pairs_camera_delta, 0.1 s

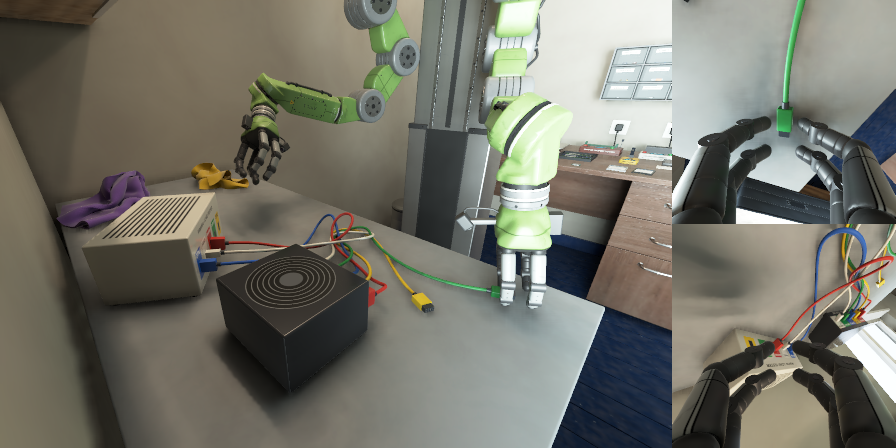R -187 -117 706, -2 91 -40, 80 -23 -55, 18, tips 18 -17 146, 18 17 147, -18 17 147, -18 -17 146. L 292 108 495, 15 92 36, 37 -39 84, 28, tips 18 22 146, 18 -22 146, -18 -22 147, -18 22 147. Base. Camera 325, -2 -91 -41

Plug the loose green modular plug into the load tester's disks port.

R: position x=+0 y=+0 z=+0 rotation rx=+0.0 ry=+0.0 rz=-0.1 grip=-1 thumb thumb_x=+0 thumb_y=+0 thumb_z=+0 index index_x=+0 index_y=+0 index_z=+0 middle middle_x=+0 middle_y=+0 middle_z=+1 ring ring_x=+0 ring_y=+0 ring_z=+1 | L: position x=+0 y=+2 z=+2 rotation rx=-0.1 ry=+0.0 rz=+0.1 grip=+1 thumb thumb_x=+0 thumb_y=+0 thumb_z=+0 index index_x=+0 index_y=+0 index_z=+0 middle middle_x=+0 middle_y=+0 middle_z=+0 ring ring_x=+0 ring_y=+0 ring_z=+0 | base forward=+0 left=+0 turn_left=+0.0
